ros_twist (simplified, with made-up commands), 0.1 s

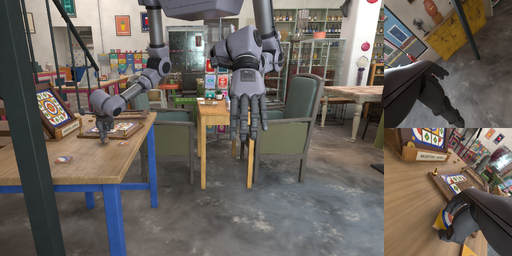R 188 -437 806, 1 1 -100, -56 -83 -1, 43, tips 15 17 124, 23 76 125, 5 76 125, -11 40 62, -27 38 56. L 280 320 1005, 0 0 -100, -86 -50 0, 96, tips 15 12 123, 26 -105 124, 5 -106 125, -16 -106 122, -40 -102 103. Base. Camera 783 589 1162, -75 -61 -27, -63 78 -1

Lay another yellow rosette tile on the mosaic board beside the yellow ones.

right_twist: {linear: {x: -0.062, y: -0.227, z: 0.106}, angular: {x: 0.08, y: -0.09, z: -0.51}}
right_gripper: {position: 0.028}
right_thumb: {thumb_x: 0.000, thumb_y: 0.012, thumb_z: 0.006}
right_index: {index_x: 0.000, index_y: 0.000, index_z: 0.000}
right_middle: {middle_x: 0.000, middle_y: 0.000, middle_z: 0.000}
right_ring: {ring_x: 0.000, ring_y: 0.000, ring_z: -0.013}
right_little: {little_x: 0.000, little_y: 0.000, little_z: 0.000}
left_twist: {linear: {x: 0.000, y: 0.000, z: 0.000}, angular: {x: 0.00, y: 0.00, z: 0.00}}
left_gripper: {position: 0.096}
left_thumb: {thumb_x: 0.000, thumb_y: 0.000, thumb_z: 0.000}
left_index: {index_x: 0.000, index_y: 0.000, index_z: 0.000}
left_middle: {middle_x: 0.000, middle_y: 0.000, middle_z: 0.000}
left_ring: {ring_x: 0.000, ring_y: 0.000, ring_z: 0.000}
left_little: {little_x: 0.000, little_y: 0.000, little_z: 0.000}
cmd_vel: {linear: {x: 0.000, y: 0.000}, angular: {z: 0.00}}
